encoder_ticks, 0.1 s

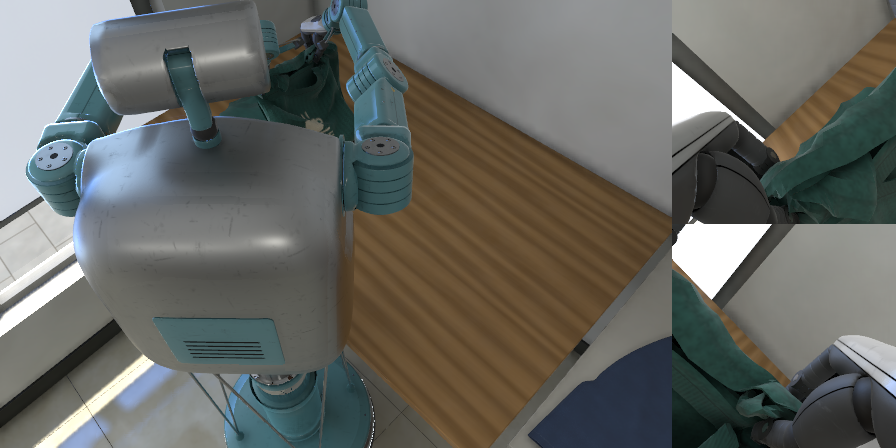R joints 77 4 -45 29 66 -55 -37, 696 -81 1036, 12 5 -99, 68 72 12, 0, tips 22 37 125, 20 54 126, 6 50 125. L joints 95 6 -104 74 59 -87 114, 574 44 1037, 4 -6 -100, -77 -64 1, 1, tips 5 -36 124, 21 -48 124, 3 -55 126. Torso joints 393. Base. Camera -483 -228 1888, 59 7 -80, 4 -100 -6
2919,2088,1535,2378,2799,1428,1622,0,22,37,125,20,54,126,6,50,125,3129,2113,865,2892,2721,1063,3350,1,5,-36,124,21,-48,124,3,-55,126,393,0,0,2048

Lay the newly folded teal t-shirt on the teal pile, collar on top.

2929,2065,1544,2326,2806,1450,1597,0,20,70,108,19,31,115,4,40,119,3122,2143,874,2905,2721,1106,3319,0,19,-71,108,19,-30,115,5,-41,119,393,0,0,2048
